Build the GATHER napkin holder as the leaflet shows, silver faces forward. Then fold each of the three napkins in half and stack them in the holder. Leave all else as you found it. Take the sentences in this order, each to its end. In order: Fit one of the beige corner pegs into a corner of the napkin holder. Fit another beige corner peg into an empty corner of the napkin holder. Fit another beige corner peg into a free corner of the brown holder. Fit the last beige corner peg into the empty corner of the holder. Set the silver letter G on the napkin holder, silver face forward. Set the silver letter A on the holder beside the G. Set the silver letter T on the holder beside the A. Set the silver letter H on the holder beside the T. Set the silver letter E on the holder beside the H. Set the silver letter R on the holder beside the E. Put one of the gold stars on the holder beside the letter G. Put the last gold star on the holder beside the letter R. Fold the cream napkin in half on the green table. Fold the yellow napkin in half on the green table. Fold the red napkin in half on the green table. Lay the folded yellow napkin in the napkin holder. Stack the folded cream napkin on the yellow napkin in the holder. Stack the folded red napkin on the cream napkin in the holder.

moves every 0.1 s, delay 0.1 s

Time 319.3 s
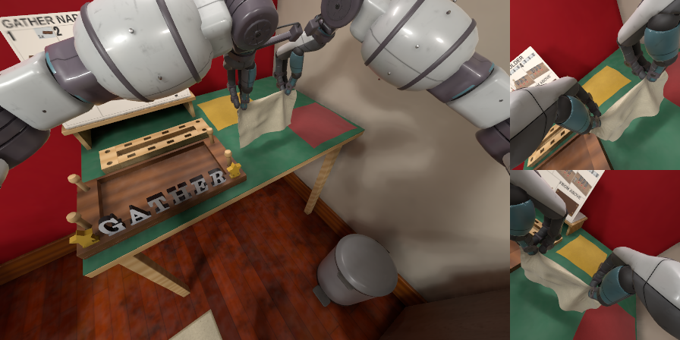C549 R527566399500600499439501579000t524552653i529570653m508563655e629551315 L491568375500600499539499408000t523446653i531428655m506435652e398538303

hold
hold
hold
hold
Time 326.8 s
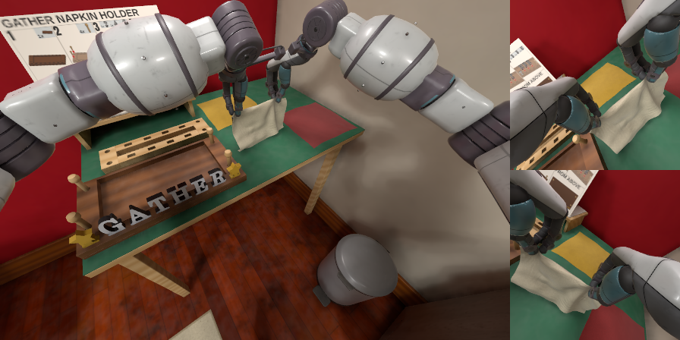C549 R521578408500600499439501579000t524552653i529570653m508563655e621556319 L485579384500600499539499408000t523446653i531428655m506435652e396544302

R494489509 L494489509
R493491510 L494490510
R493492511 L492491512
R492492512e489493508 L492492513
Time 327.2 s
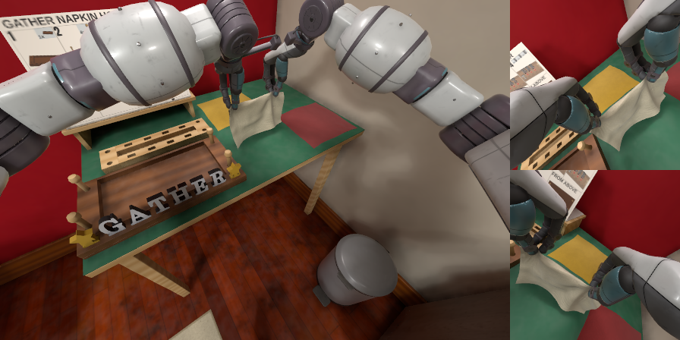C548 R519573412500600499439501579000t524552653i529570653m508563655e617555322 L482575389500600499539499408000t523446653i531428655m506435652e396541302

R491492513 L492493513
R491493514 L491493513
R492494513 L491494513
R494501509 L494500509
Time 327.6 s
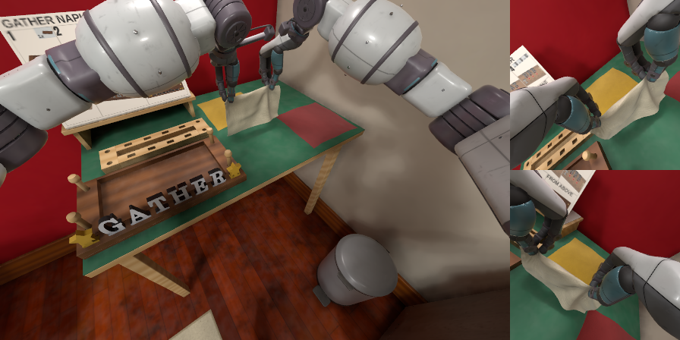C549 R515570418500600499439501579000t524552653i529570653m508563655e612552326 L478572394500600499539499408000t523446653i531428655m506435652e397539302

R498506503 L499507503501500500500
R503510495 L504510495e497504498
R508509488 L507509489e497503498
R510508485 L509507485e497503498
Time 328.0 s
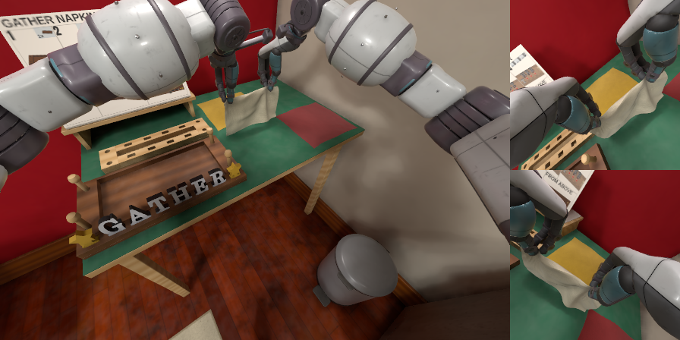C549 R515572418501600499439501579000t524552653i529570653m508563655e610553326 L478574394500600500539500408000t523446653i531428655m506435652e397540302

R510507485 L510507484
R509507485 L509508485
R510508486 L509508486
R510507486 L510507486
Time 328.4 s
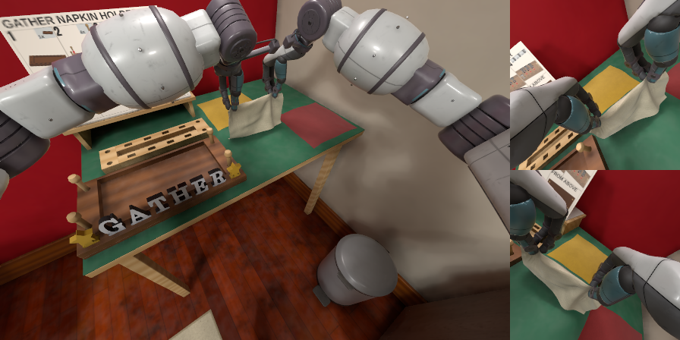C549 R519576411501600500439501579000t525552653i529570653m508563655e617555322 L482578388500600500539500408000t523446653i531428655m506435652e396542302

R510506486 L510507486
R509506485 L510507485
R509506486 L509506486e500501500
R508505487 L508505487
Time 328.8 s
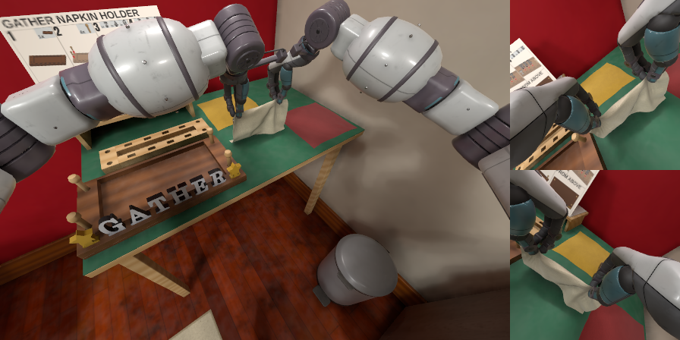C549 R523578405501600500439501579000t525552653i529570653m508563655e623557318 L486580382500600500539500408000t523446653i531428655m506435652e396544302

R509505487e514498490 L508505487499500500500
R509505488 L508506487
R508505488 L508505488
R507505488 L507504489
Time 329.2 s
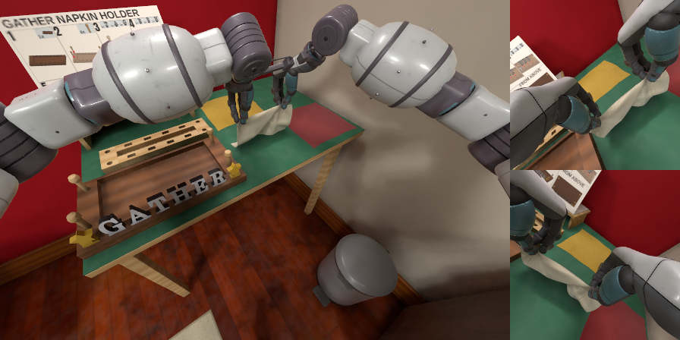C549 R526580401501600500439501579000t525552653i529570653m508563655e629557314 L489582377500600500539500408000t523446653i531428655m506435652e397545302

R506504489 L507504489
R507503490 L507504490
R506504490 L507504490
R506503491 L506503491
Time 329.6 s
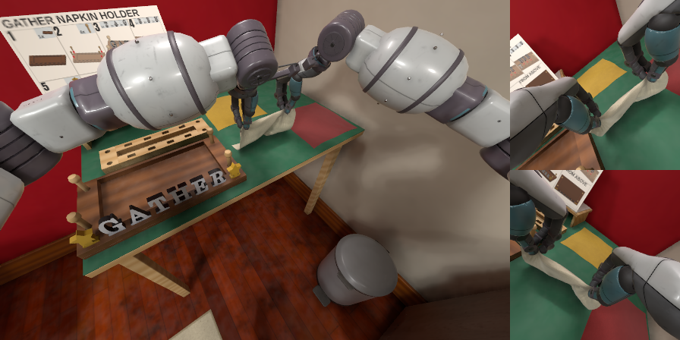C549 R529582396501600499439501579000t525552653i529570653m508563655e633557310 L493584372500600500539500408000t523446653i531428655m506435652e397547302

R506503492 L505503492
R505502493 L505502493
R504503494 L505502493
R504502494 L504502494e501498501
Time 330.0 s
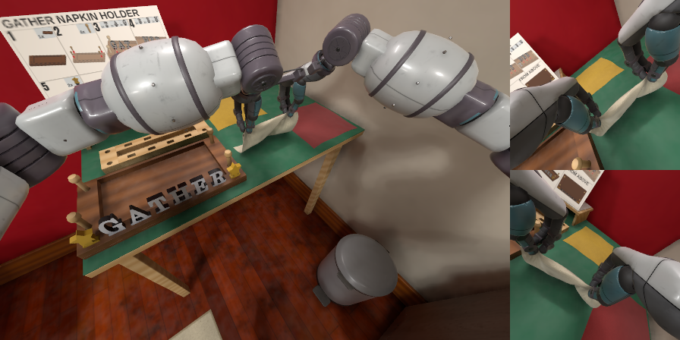C549 R531583392501600499439501579000t525552653i529570653m508563655e636557307 L495585369500600500539500408000t523446653i531428655m506435652e398548302

R503502495 L503502496i498519492
R502501497 L501501498
hold
hold
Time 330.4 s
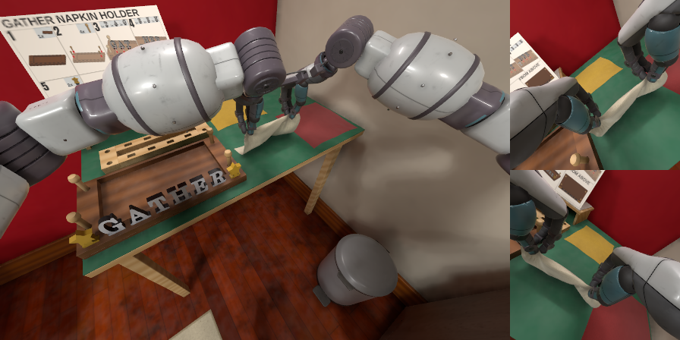C548 R532584391501600499439501579000t525552653i529570653m508563655e638557306 L496586367500600500539500408000t522445653i531428655m506435652e399548302

L500500500
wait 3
R499500502 L499500502
R497500504 L497500505
R496500506 L495501507
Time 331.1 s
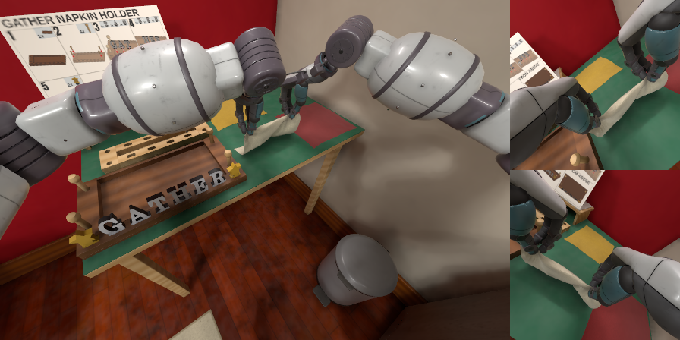C548 R532584391501600499439501579000t525552653i529570653m507563655e637557306 L496586367500600499539499408000t522445653i531428655m506435652e399548302

R495500508 L494501509
R494500509 L493501510
R493500510 L493501511
R493500511 L492501513
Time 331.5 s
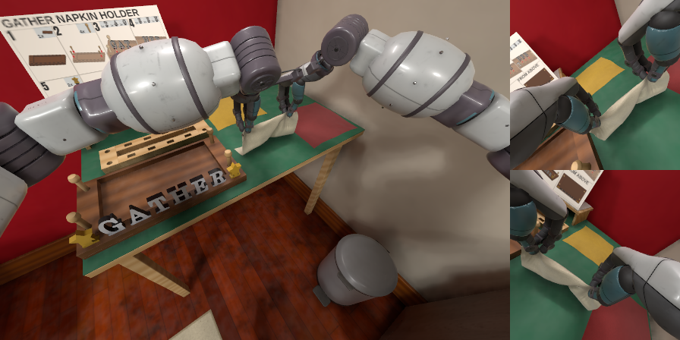C549 R530584394501600499439501579000t525552653i529570653m508563655e635558308 L493586371500600499539499408000t522445653i531428655m506435652e398548302

R492499512e491498508 L492501514
R492499512 L491501513
R492499512 L491501513
R493500511 L491501513e497497499
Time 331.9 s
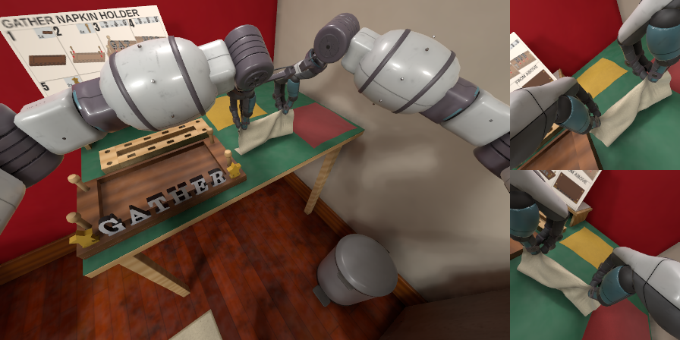C549 R527584398501600499439501579000t525552653i529570653m508563655e630558312 L490586376500600499539499408000t522445653i531428655m506435652e397548301

R493500511 L492501512
R494500510 L493501511
R495500508 L494501509
R495499507 L495500508
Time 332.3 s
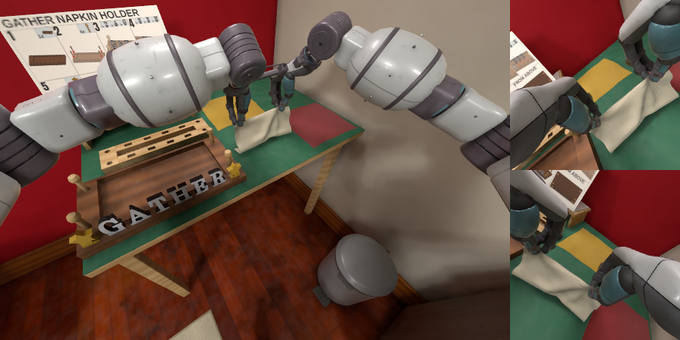C549 R524583403501600499439501579000t525552653i529570653m508562655e626558315 L487587381500600499539499408000t522445653i531428655m506435652e396547301

R496500505 L496500505
R499501502 L499502502
R501503499 L501503499
R503503497 L502503497
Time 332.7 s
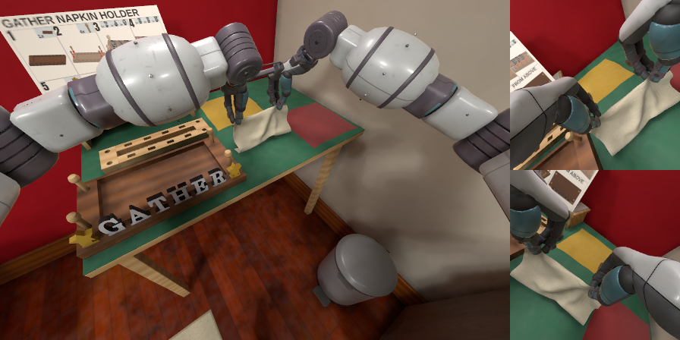C549 R523583405501600499439501579000t525552653i529570653m508562655e624558317 L485587384500600499539499408000t522445653i531428655m506435652e396548301

R503503495 L503503496
R504503494 L503504495
R504504494 L504504494
R505505493 L504504493
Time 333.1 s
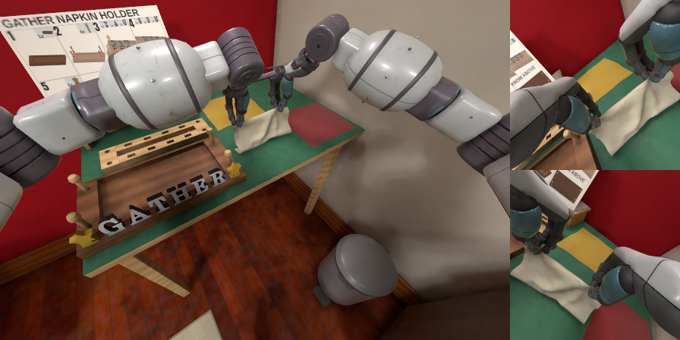C549 R524585404501600499439501579000t525552653i529570653m508562655e626559315 L486589382500600499539499408000t522445653i531428655m506435652e396549301

R505505492 L505504493
R505505492 L505505492
R506505492 L506505491e500500500
R506506491 L506506491
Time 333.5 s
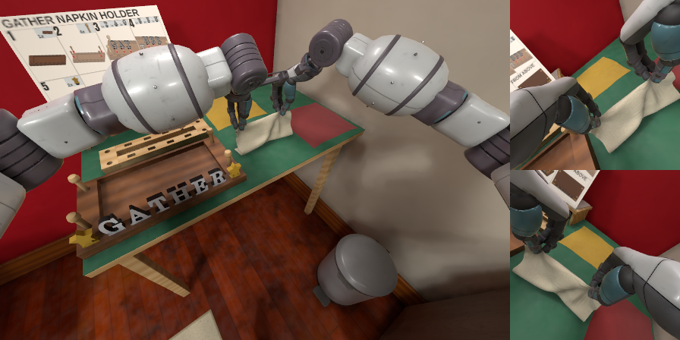C549 R526587401501600499439501579000t525552653i529570653m507562655e629560313 L488590379500600500539500408000t522445653i531428655m506435652e396550301

R506506490 L506505491
R506507490 L506506491
R506508490 L506507491
R506509491 L506508491
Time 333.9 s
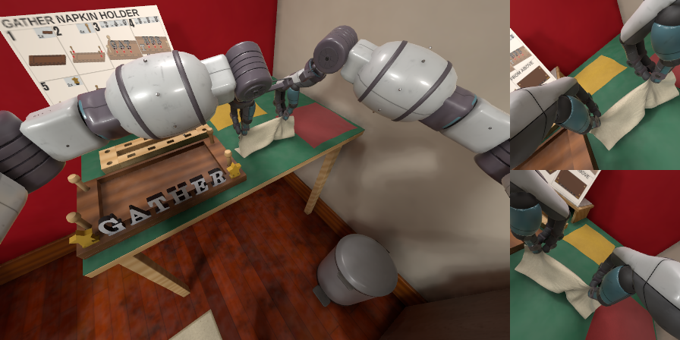C549 R529589397501600499439501579000t525552653i529570653m507562655e633560309 L491593375500600500539500408000t522445653i531428655m506435652e397551301

R506509491e511497491 L506508491
R506509491e510498491 L506508491
R506508491 L506508490
R506510490 L506509491
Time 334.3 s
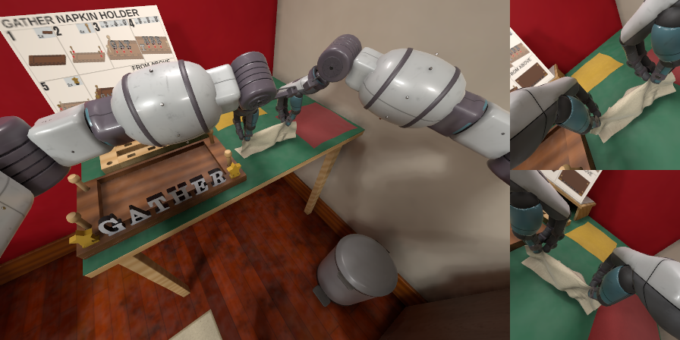C549 R531593393501600500439501579000t525552653i529570653m507562655e637560306 L493596372500600500539500408000t522445653i531428655m506435652e397553301

R506510491 L505509492
R505510492 L505509492
R505509493 L505509492
R505509493 L505509493
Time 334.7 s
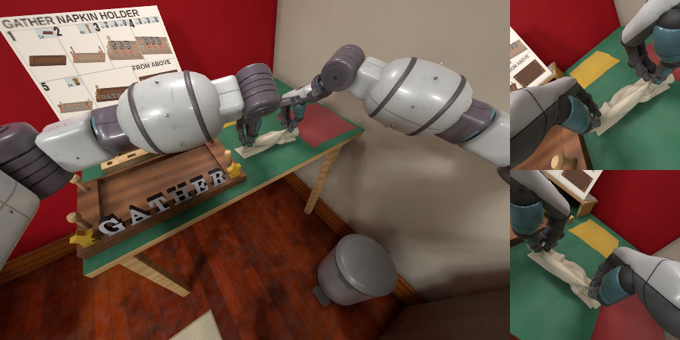C549 R533597390501600499439501579000t525552653i529570653m507562655e640561302 L495599369500600500539500408000t522445653i531428655m506435652e398556301

R505510493 L504508494e502501501
R504509494 L504508494
R503508495 L503508494
R503508495 L503507495
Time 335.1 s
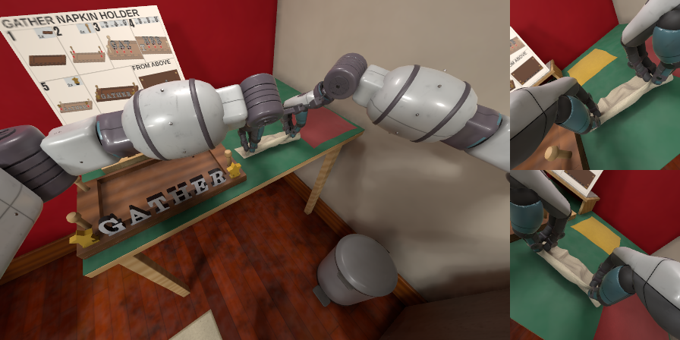C549 R535601386501600499439501579000t525552653i529570653m507562655e642562300 L497603365500600500539500408000t522445653i531428655m506435652e399557301

R503508495 L503507496
R503507496 L503506497
R502506497 L502506497
R501505498 L501505497
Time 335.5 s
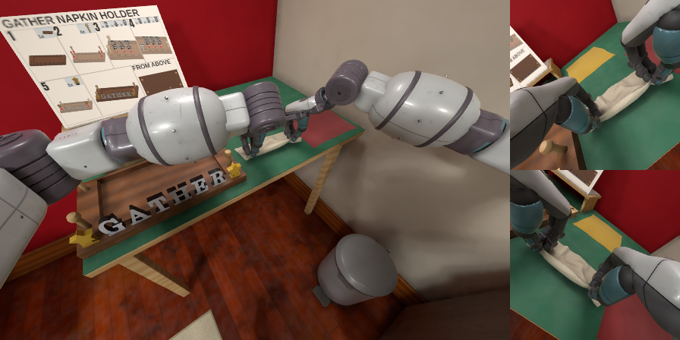C549 R536604385501600499439501579000t525552653i529570653m507562655e644562298 L498606364500600500539500408000t522445653i531428655m506435652e399559301

R501504498 L501504498
R501503499 L501502499
hold
hold
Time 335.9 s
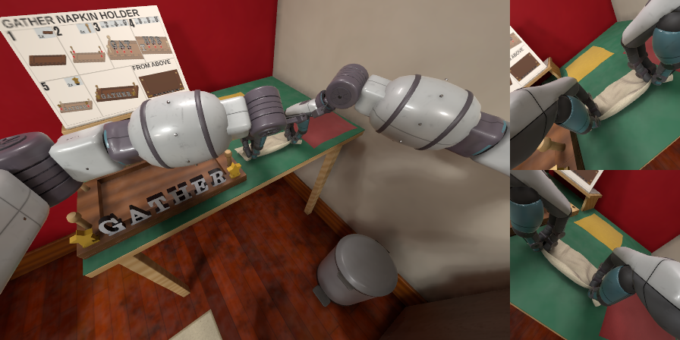C548 R537606384501600499439501579000t525552653i529570653m508562655e645562297 L499607363500600500539500408000t522445653i531428655m506435652e400560301

hold
hold
L500501500
hold
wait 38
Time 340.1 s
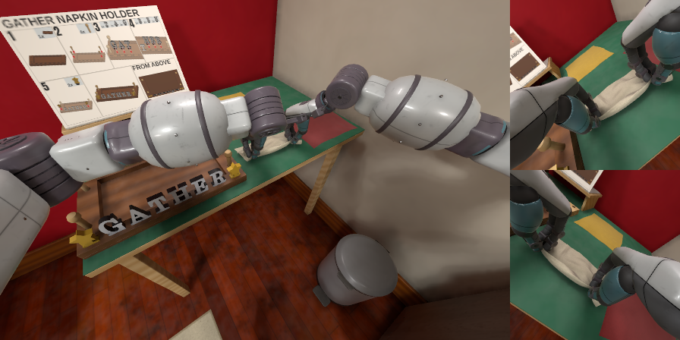C548 R537606384501600499439501579000t525552653i529570653m507561654e645562297 L499607363500600500539500408000t522445653i531428655m506435652e400560301

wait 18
R500498499 L500499499
R501497498 L501497497
R502495498 L502495496
R502494497 L504494495
R503493495 L505494494
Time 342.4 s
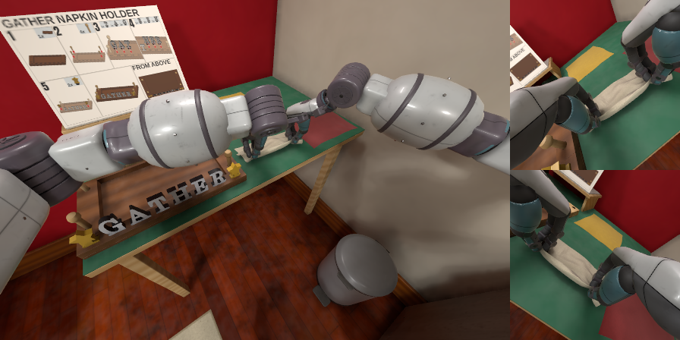C549 R537605383501600499439501579000t525552653i529570653m507561654e645562296 L499606361500600500539500408000t522445653i531428655m506435652e400560301

R504493494 L505495492
R505495493 L506496490
R505497491 L507499489e503498502
R506500490 L507501489
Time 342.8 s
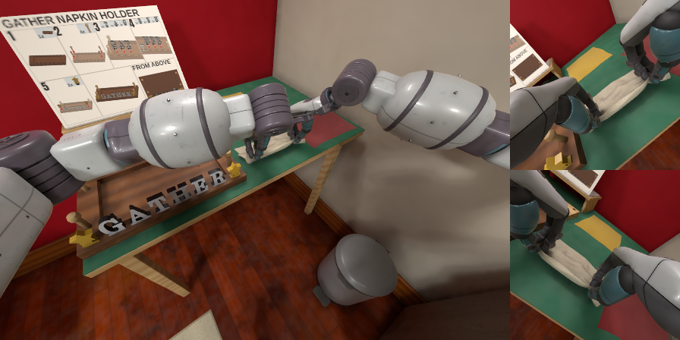C549 R539602380501600499439501579000t525552653i529570653m507561654e647560295 L502604358500600500539500408000t522445653i531428655m506435652e401560301

R506502491 L507502489
R505505492 L507504490
R504506493 L506506492
R504506495 L504507494
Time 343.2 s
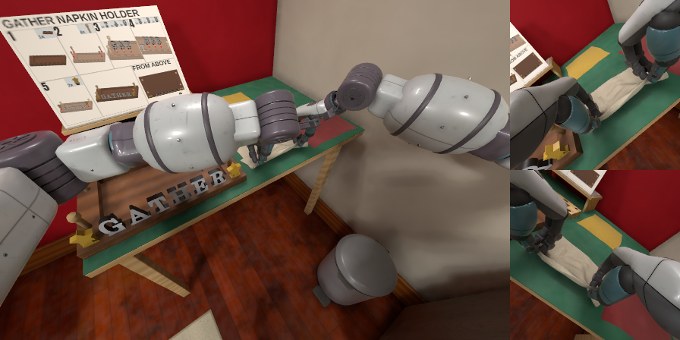C548 R541603377501600499439501579000t525552653i529570653m507561654e650559291 L504605354500600500539500408000t522445653i531428655m506435652e402561302

R503506496 L503507495
R502506497 L503506495
R502505498 L502505496
R501503499 L501504498
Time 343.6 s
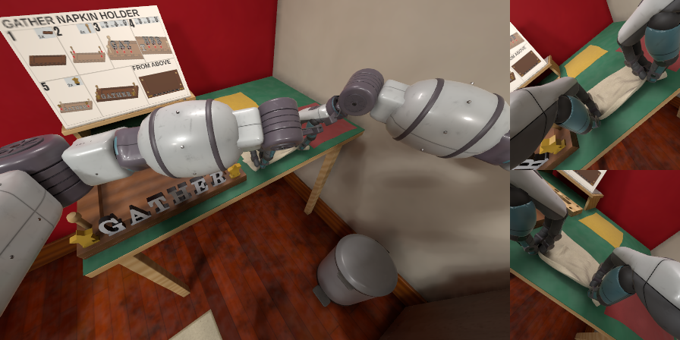C548 R542606375501600499439501579000t525552653i529570653m507561654e651559289 L506608351500600500539500408000t522445653i531428655m506435652e404562302

Re502496499
hold
hold
hold
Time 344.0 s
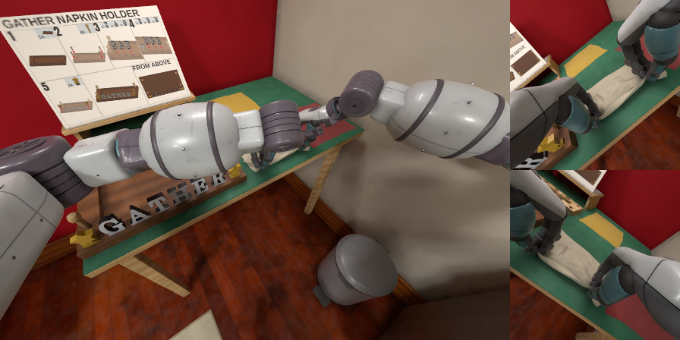C549 R543606375501600499439501579000t525552653i529570653m507561654e652558289 L506609351500600500539499408000t522445653i531428655m506435652e404563302

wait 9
Ri500487495m499490495 Lt503474488
Rt498515493i500494497m499499497 Lt502486493i499511495m500498500
Rt497493499i500507500m499517501 Lt500509499i499496499m500486502
Rt496476501i500516502m500525503 Lt499525501i499485500m500485502
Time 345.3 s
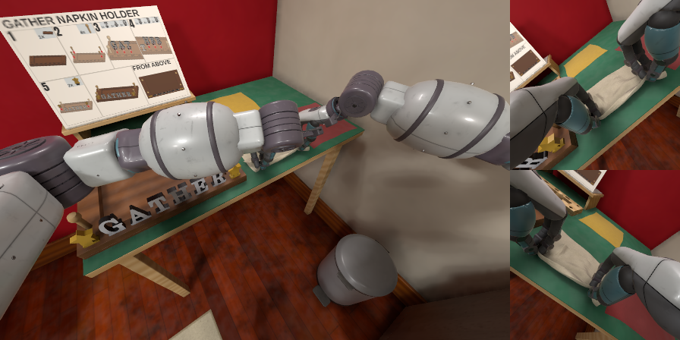C549 R543606375501600499439501579000t525553652i530571653m506559653e652558289 L506609351500600500539500408000t522445652i531428654m506434652e404563302

Rt497473502i500517502m500519501 Lt500528502i499482501m500484502
Rt498482501i500511501m500514500 Lt500519501i500488501m500489501
Rt500494500i500503500 Lt500507500
Rt500499500 Lt500501500
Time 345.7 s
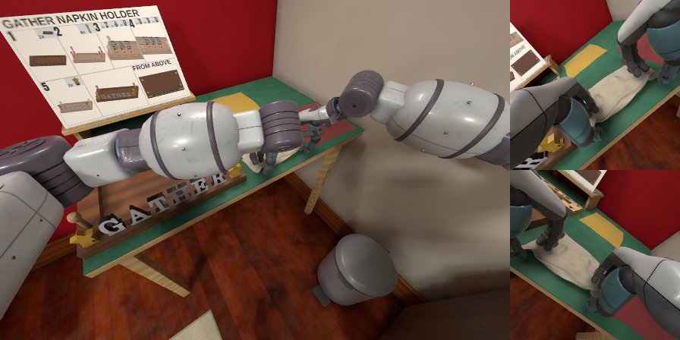C549 R543606375501600499439501579038t521528653i530588655m506584654e652558289 L506609351500600500539500408038t522471653i530412655m506415654e404563302

Rm500501500 Li500501500
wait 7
R500499500
R500497500 L500497500
R500493500 L500493500e500493502
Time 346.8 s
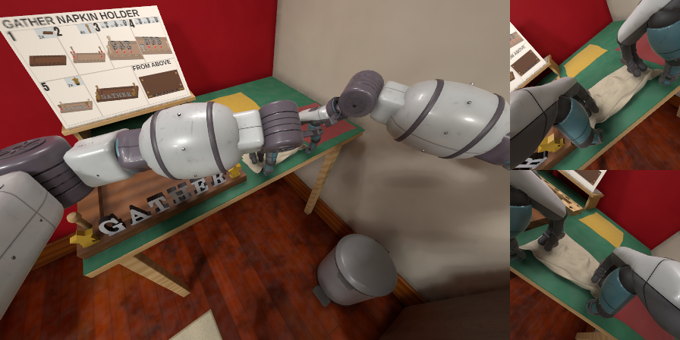C549 R543606375501600499439501579041t521527653i530588655m506588655e652558289 L506609351500600500539499408040t522473653i530412655m506412655e404563302

R500489499 L500489500e500485504
R500486500 L500486500e499481504
R499485501 L499483502e497476504
R498484503 L498483503e498478503
